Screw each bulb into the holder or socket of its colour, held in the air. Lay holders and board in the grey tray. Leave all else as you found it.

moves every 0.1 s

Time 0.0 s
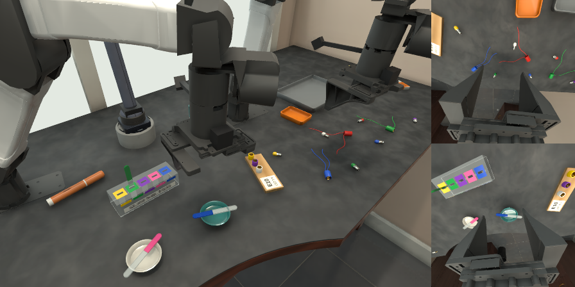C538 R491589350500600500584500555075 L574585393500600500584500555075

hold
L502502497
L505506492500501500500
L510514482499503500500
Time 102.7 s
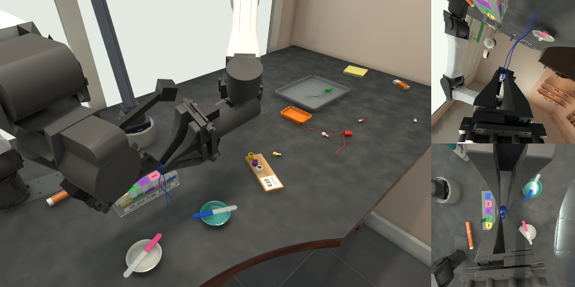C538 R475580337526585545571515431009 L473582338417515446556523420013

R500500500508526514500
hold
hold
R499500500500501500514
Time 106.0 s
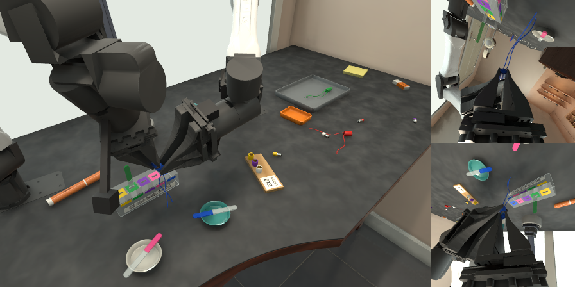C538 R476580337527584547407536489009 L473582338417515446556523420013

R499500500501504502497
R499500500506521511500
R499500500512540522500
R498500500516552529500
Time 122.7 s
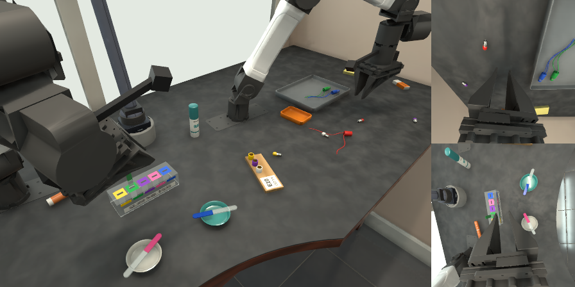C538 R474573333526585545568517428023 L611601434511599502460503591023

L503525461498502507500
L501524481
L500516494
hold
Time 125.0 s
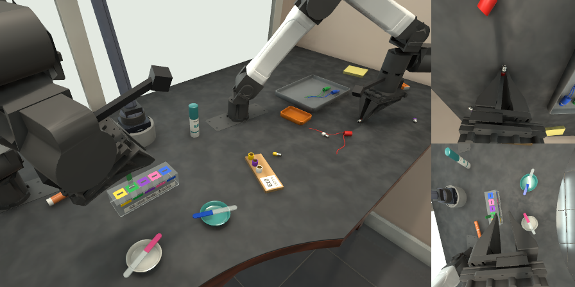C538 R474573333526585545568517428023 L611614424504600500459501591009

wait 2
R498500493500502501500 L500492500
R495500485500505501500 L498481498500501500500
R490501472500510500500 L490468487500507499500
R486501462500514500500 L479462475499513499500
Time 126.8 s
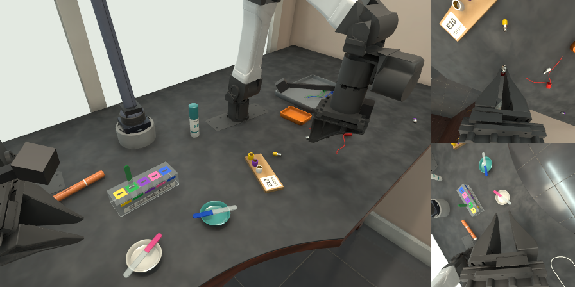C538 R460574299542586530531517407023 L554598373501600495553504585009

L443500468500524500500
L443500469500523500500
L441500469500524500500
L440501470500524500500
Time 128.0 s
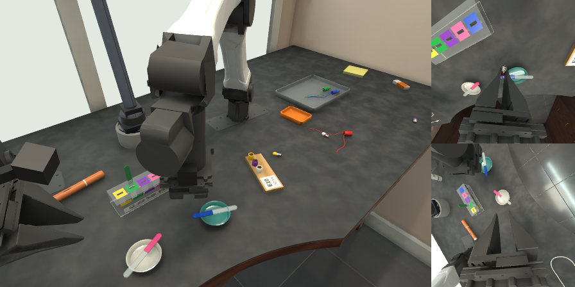C538 R460574299542586530531517407023 L483603342494600495600506504009

L466529494501514500500
L484528498501507500500
L495521499
L498514500500501500510
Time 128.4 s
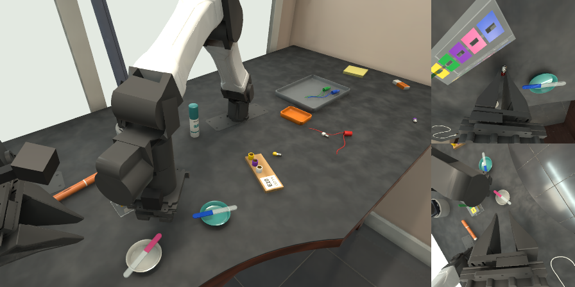C538 R460574299542586530531517407023 L474612340494600497599506491009

hold
hold
L500502500
hold
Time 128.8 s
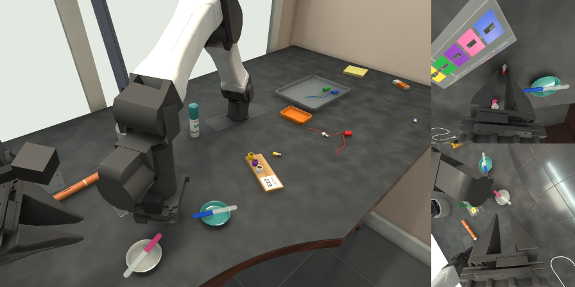C538 R460574299542586530531517407023 L474614340494600497599506491019

hold
hold
L500492500
R501500500 L502481501500500500500
R504503505498496501500 L514468504499496500500
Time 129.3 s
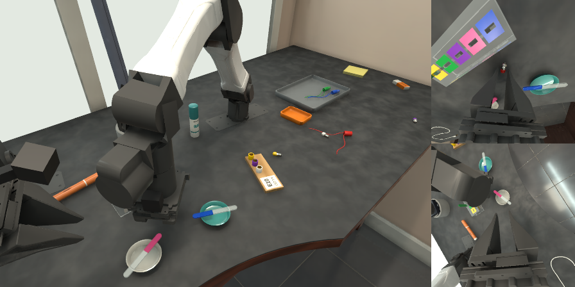C538 R460574299542586530531517407023 L474611340494600497599506492019

R507508512496491502500 L530461508498490500509
R512516524493482503500 L548466512497484500500
R516522534490475505500 L560478517497480500500
R519526541488470505500 L567489521497478499500
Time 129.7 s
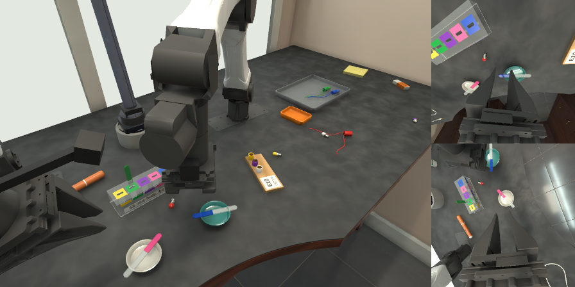C538 R464579307532590530549512414023 L490599344495600493599506509028

R520528544487468505500 L568495524496477499500
R520530546487468504500 L568498525496477498500
R519531547486468504500 L566500527496477498500
R517530547486467503500 L564500528497477498500
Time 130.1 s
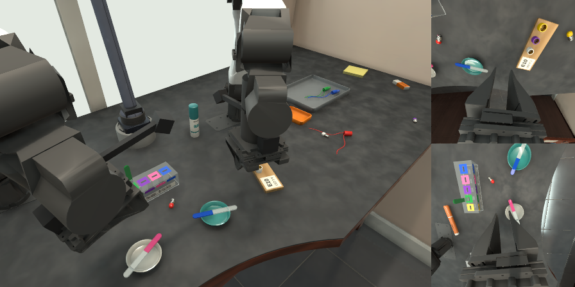C538 R472589324516596524579502439023 L516598353500599487593505537028

R515530547486467503500 L562501530497478498500
R514535543487470502500 L561501531497479498500
R512538537489475501500 L559502532497479498500
R508535524493484501500 L557502533498479498500
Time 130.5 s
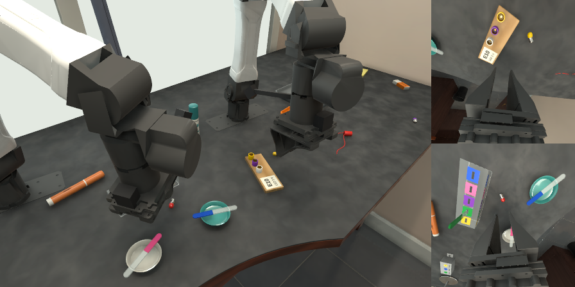C538 R478602340506599512596497474023 L539598365507598484579504562028

R503527512 L556502534498479497500
R500516503499497500500 L554501536498479497500
L553501538498479497500
R500503500 L552502539499479497500
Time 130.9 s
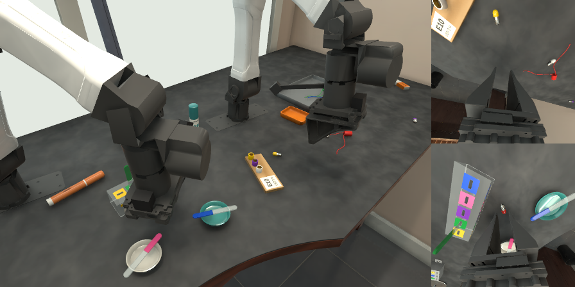C538 R479609343506599510598496481023 L560599378516598485559503581028

L552503540499478497500
L553505543499477497500
L551507544499477497500
L549511544500477496500
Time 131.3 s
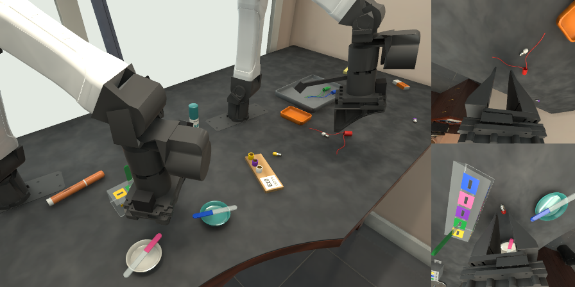C538 R479609343506599510598496481023 L580601393524596489533502594028

L544516541500479496500
L529521529500485498500
L514522515
L504515505
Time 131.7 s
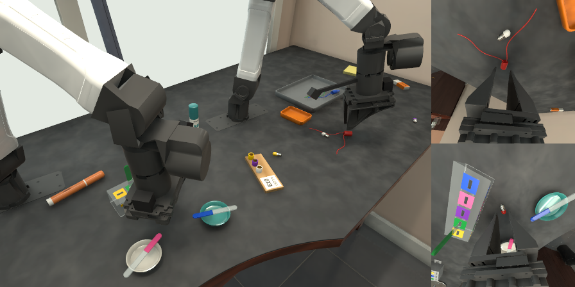C538 R479609343506599510598496481023 L592608405529596495514502599028

hold
hold
L500501500
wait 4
R500502500499492500500 L501504500
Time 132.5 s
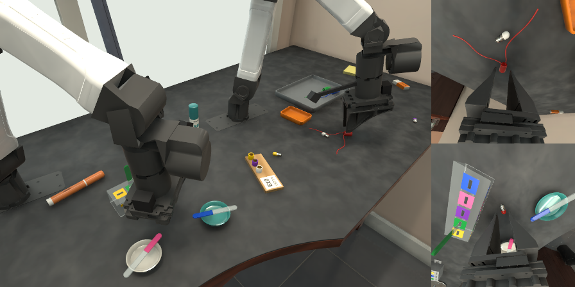C538 R479609343506599510598496481023 L593609405529596495513501599028

R500503500499485500500 L501507500500499499500
R500504499499486500500 L501510499
R499506500500491500500 L500511500
R499509500500495501500 L500509500500500500500
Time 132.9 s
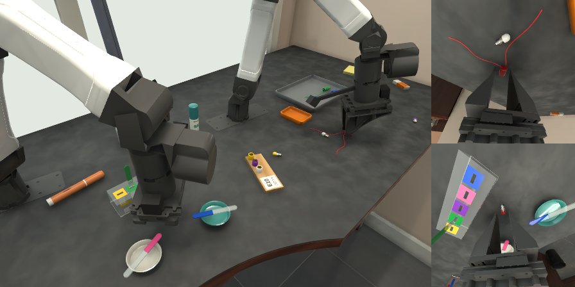C538 R479611343504599510600496496023 L593612405529595495512501599028

R500510500 L500507500
R500509500
R500507500
hold
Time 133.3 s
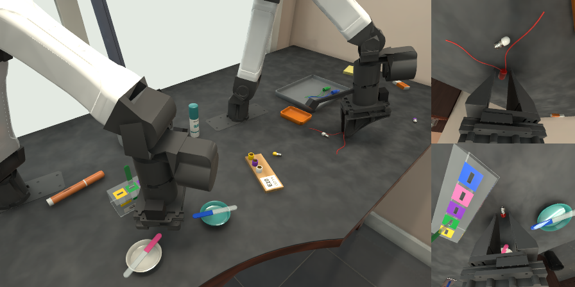C538 R479614343503599510600497498023 L593614405529595495513501599028

hold
hold
L500501500500500500472
hold
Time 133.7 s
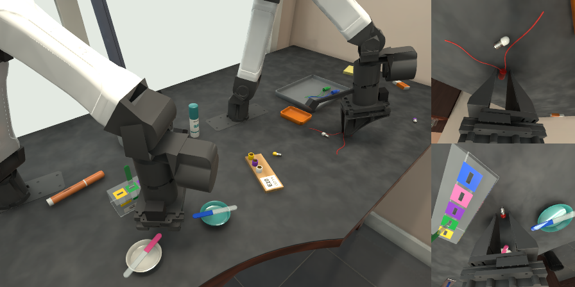C538 R479614343503599510600497498023 L593614405529595495512501599014

hold
hold
R500501500500500500485
hold
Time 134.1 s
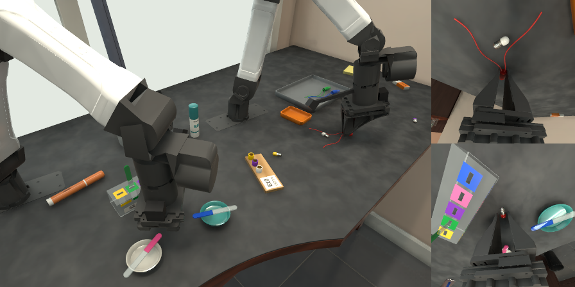C538 R479614343503599510600497498010 L593614405529595495513501599013

hold
hold
hold
R500501501500500500497
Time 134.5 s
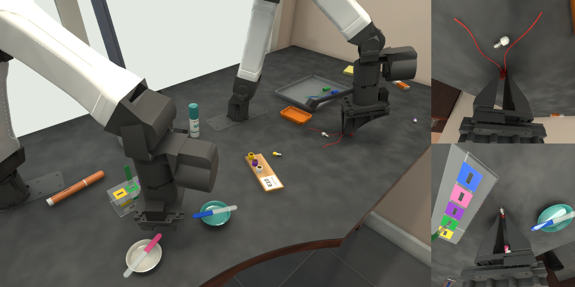C538 R479614343503599510600497498009 L593614405529595495513501599013

hold
hold
R499492500 L500492499
R499482500499500499500 L500480499
R500465500496499497500 L498460497499502500500
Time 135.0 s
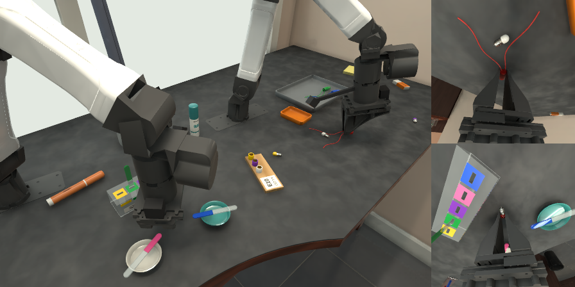C538 R478611343504599509600496498009 L593611405529595495512501599013

R500452499491498494500 L492445493498505500500
R500450498482497487500 L479443482495513500500
R499455498475497480500 L465449471492521499500
R499462498471498474500 L453464463489528499500
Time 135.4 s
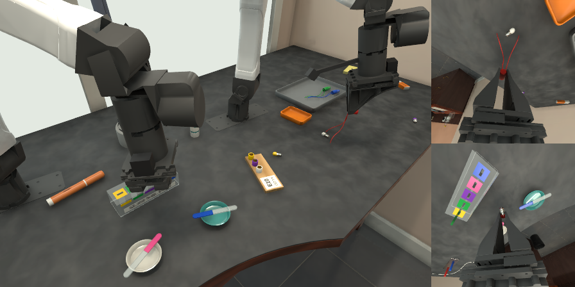C538 R478594343519598489598481504009 L586591399528595485527507596013

R500466498472500470500 L447477460488531500500
R499466499475502466500 L443488460487533500500
R499466500479504464500 L440495461487533501500
R500470506484506464500 L438498463488533501500
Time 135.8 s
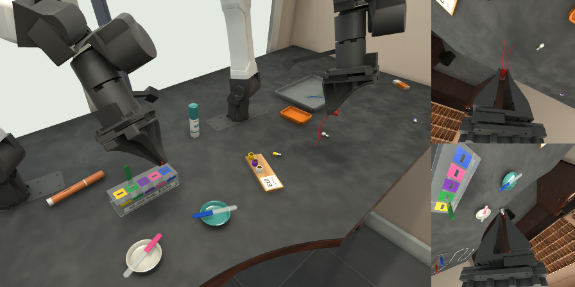C538 R478581342554573459583446514009 L565585384517590460563521575013

R502476513489507466500 L437500464488533501500
R504489517494504476500 L436500466487533502500
R506500517 L435500468488533503500
R506504512 L433499470488534503500
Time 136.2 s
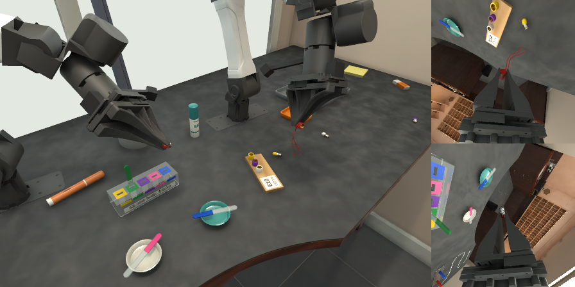C538 R479576347571548449563424516009 L541585371493583444587533538013

L433499473488533504500
L432499477488533505500
L431499479488533505500
L430499481488534505500
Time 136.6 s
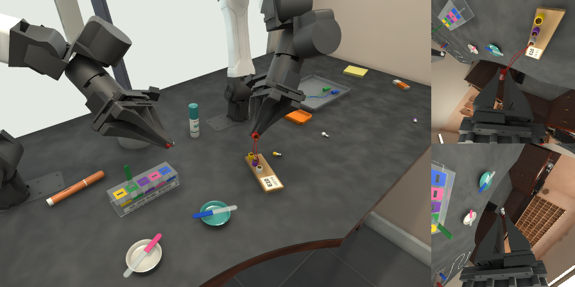C538 R480577349571548449563424517009 L516585362463572441591541493013

L430498484489535506500
L432498488490534507500
L434498491490533507500
L448499494492526506500
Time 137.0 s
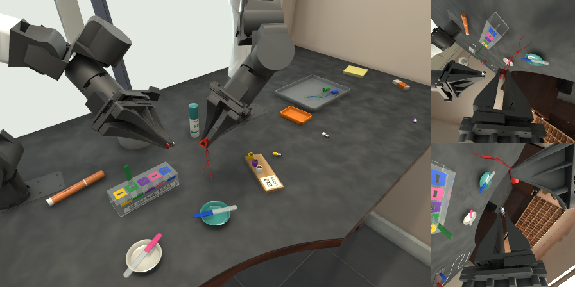C538 R480577349571548449563424517009 L490584356434560454575544450013

L463499497495518505500
L480500499498510503500
hold
hold
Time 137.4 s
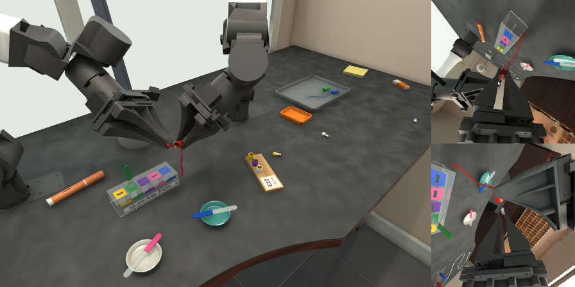C538 R480577349571548449563424517009 L480584355425555463563544437013

hold
hold
hold
hold
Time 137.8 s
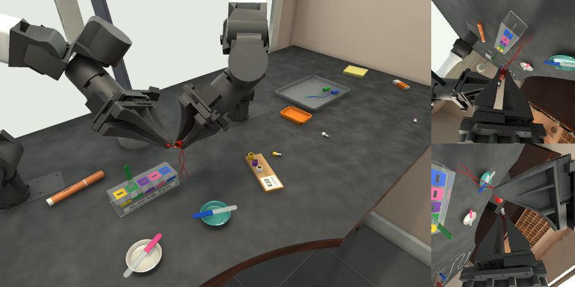C538 R480577349571548449563424517009 L480584355425555463563544437013

hold
hold
hold
hold
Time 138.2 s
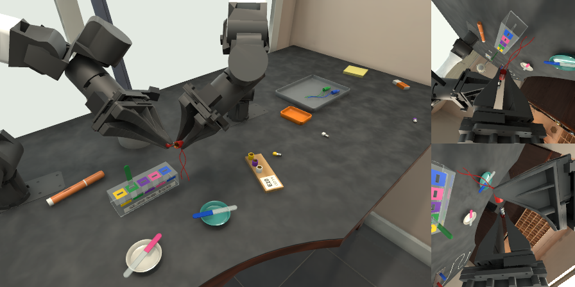C538 R480577349571548449563424517009 L480584355425555463563544437013

R501502501501500500500
R502505503
R502505504501499500500
R502504503
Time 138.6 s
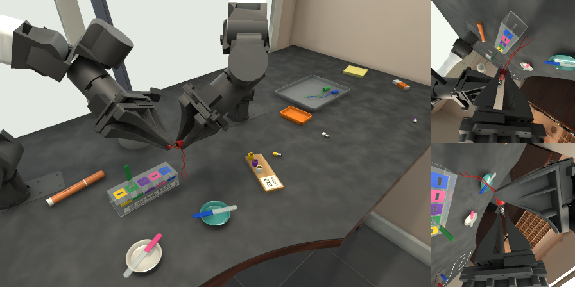C538 R480578350571549450563424516009 L480584355425555463563544437013

R502502504
R502503505
R503503505
R503503505501501500500
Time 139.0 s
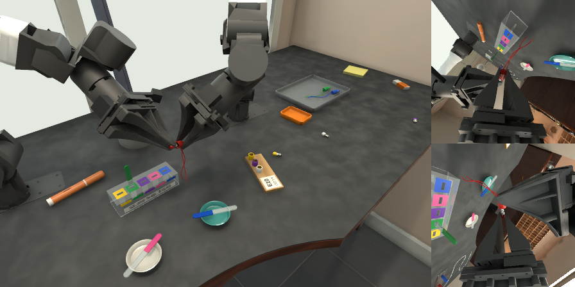C538 R481579351572548450563424516009 L480584355425555463564544437013

R502504504503503506500
R501504504506505512500
R500503502507507516500 L499498499499501501500
R500502501508509518500
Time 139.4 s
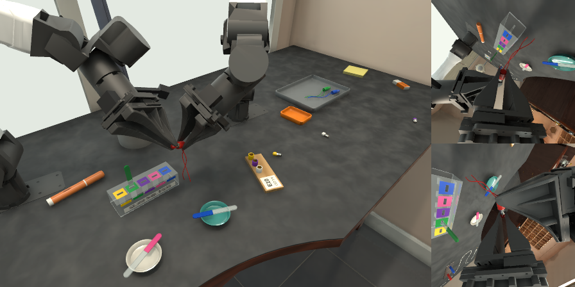C538 R482580351562559448572431507009 L481584355425556463564544437013

R499502501509509519500
R499501500509509518500
R498499497506506512500 L498498499
R497497495
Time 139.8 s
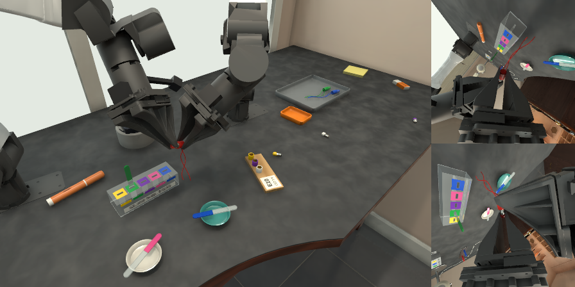C538 R482580351542575449585447492009 L480584355425555463563544436013

R497497496
hold
hold
hold
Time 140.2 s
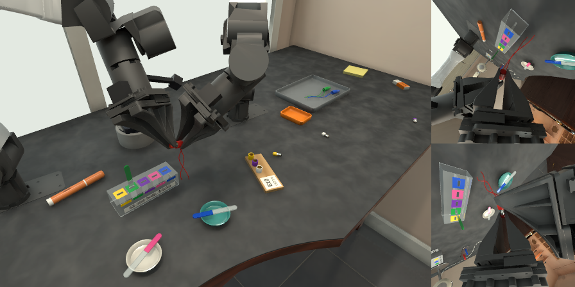C538 R481580350541576449585448491009 L480583355424554463563544436013

hold
hold
hold
hold
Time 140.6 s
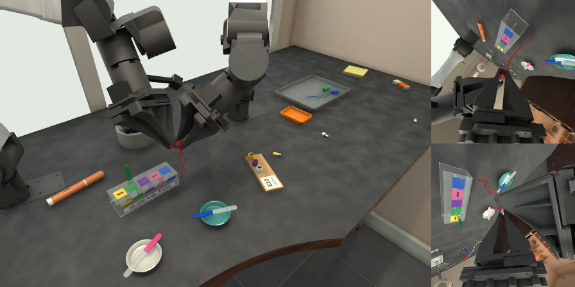C538 R481580350541576449585448491009 L480583355424554463563544436013

hold
hold
hold
hold
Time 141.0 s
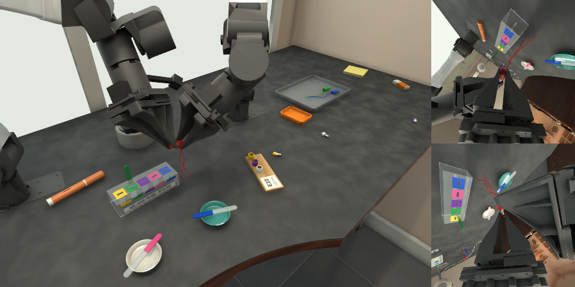C538 R481580350541576449585448491009 L480583355424554463563544436013

hold
hold
R498499498499499501511
hold
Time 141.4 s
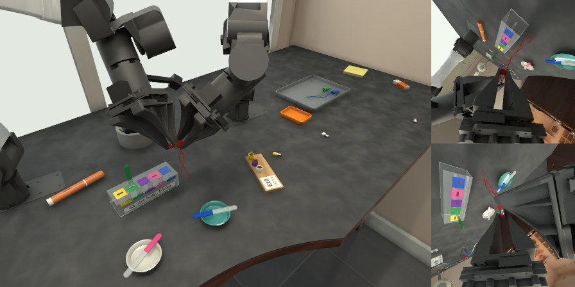C538 R481580350541576450585448491020 L480583355424554463563544436013

L501501501
hold
R498498497
R494495491499499501500
R488495486499494505500
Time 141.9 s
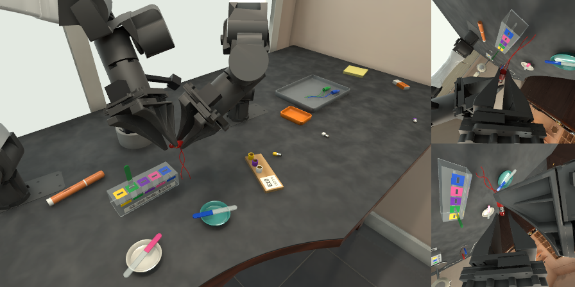C538 R480579349541576449585449492020 L480583355424554463563544436013

R479500485500483513500
R473506486500472521500
R470509490500465524500
R469510493501461523500
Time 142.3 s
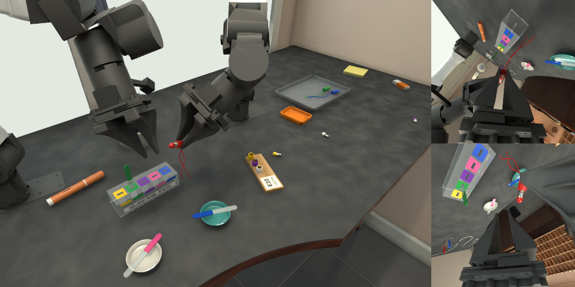C538 R472580344537584461593469520020 L480583355424554463563544436013

R471509495502459521500
R474508496503458518500
R476507496504456515500
R479506496505455512500
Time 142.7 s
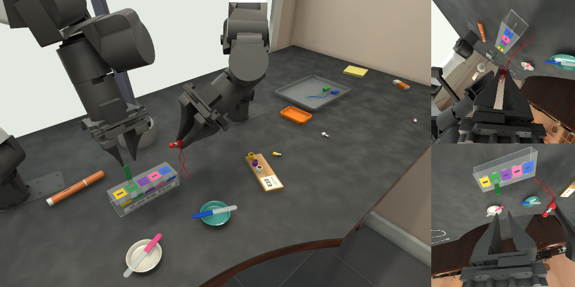C538 R461584342530594482574489566020 L480583355424554463563544436013

R483504496506454508500
R486503496507454504500
R490503496507454501500
R494502496507455497500
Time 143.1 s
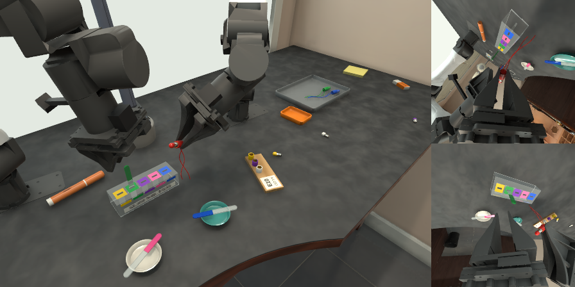C538 R456585340526596508525486596020 L480583355424554463563544436013

R498502497508455493500
R502501499509455490500
R506500500508456486500
R510499500508457482500
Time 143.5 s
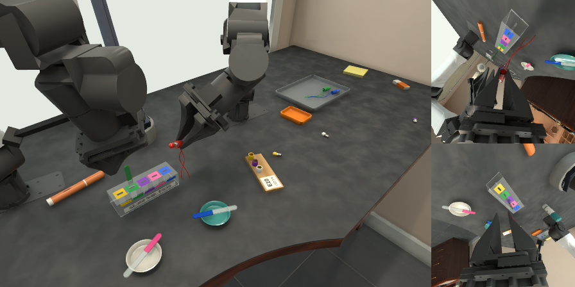C538 R456585340526591533466477591020 L480583355424554463563544436013

R514498502508459478500
R517497504508462476500
R521494505507464472500
R524492507506466469500
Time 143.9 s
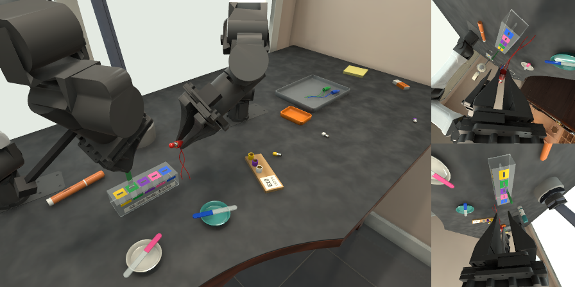C538 R462584341529578556420488559020 L480583355424554463563544436013

R526490508506468466500
R528489510505471465500
R530487511504474463500
R528488512503480466500
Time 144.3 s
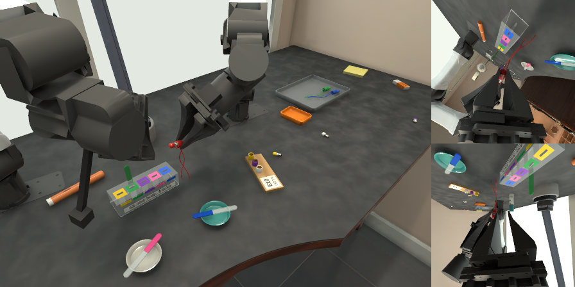C538 R473581344535559573407526525020 L480583355424554463563544436013

R523493513502486474500
R515499512501492484500
R508501508
hold
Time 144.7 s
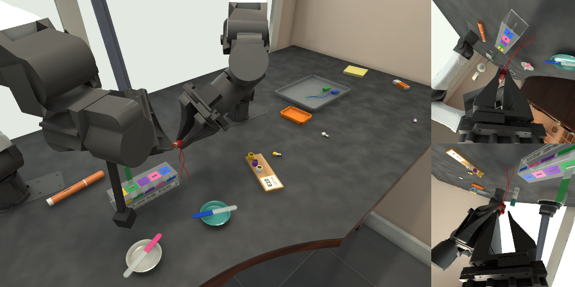C538 R479579348539549578413548513020 L480583355424554463563544436013

hold
hold
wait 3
R502502505498498494503
R503504509497496488500
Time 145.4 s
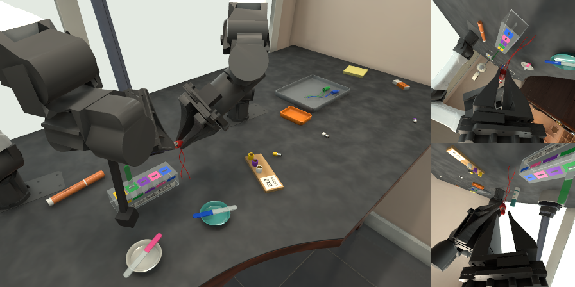C538 R480579349539548578414550512023 L480583355424554463563544436013

R504504509497496489500
R503502506498497493500
hold
R500500502500499498485
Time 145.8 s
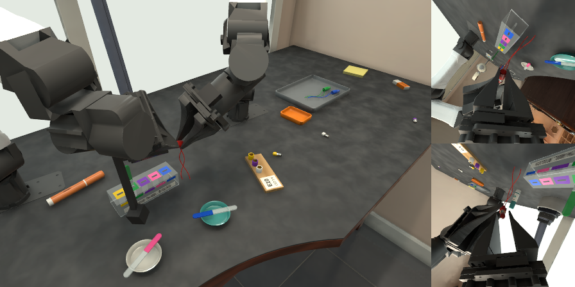C538 R481581351541547578420559507023 L480583355424554463563544436013

R500500501
hold
R499500501500500501497
R499500501502502504500
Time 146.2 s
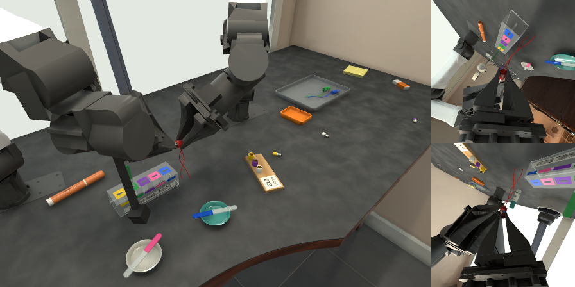C538 R481580351542546578420560507009 L480583355424554463563544436013

R499501500510511519500
R499501500519521537500
R499501500525528549500
R499500501527531552500
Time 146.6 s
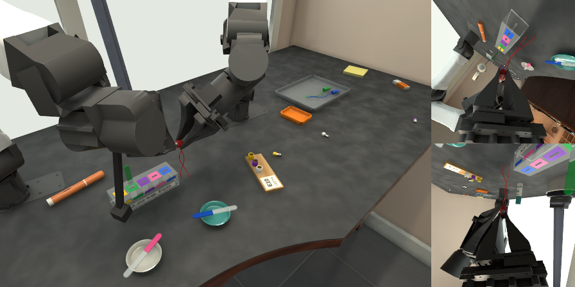C538 R481581351541546579409521535009 L480583355424554463563544436013

R499500501527531552500
R499500502527531552500
R499500502528531552500
R500500502528531552500
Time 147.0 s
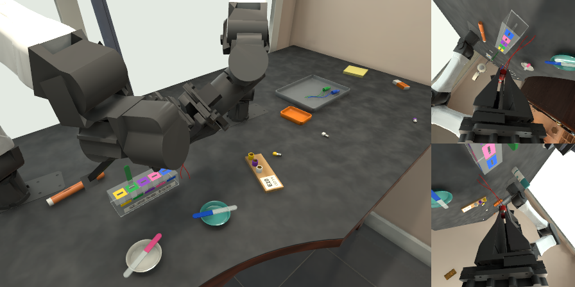C538 R480581351542547578441449562009 L480583355424554464563545436013

R500499501527531552500
R500499500527531552500
R500499501527531552500
R500499500527531552500
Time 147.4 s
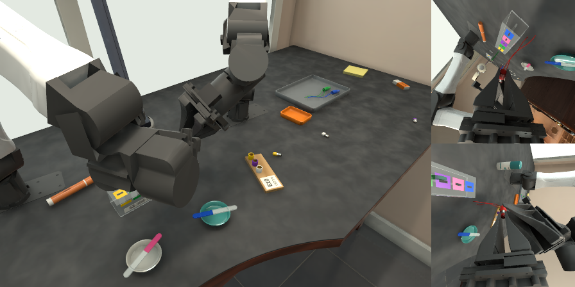C538 R480581352541547578514412546009 L480583355424554464563545436013

R500499500527531552500
R500499500527532552500
R501500500528532552500
R501500500527532552500
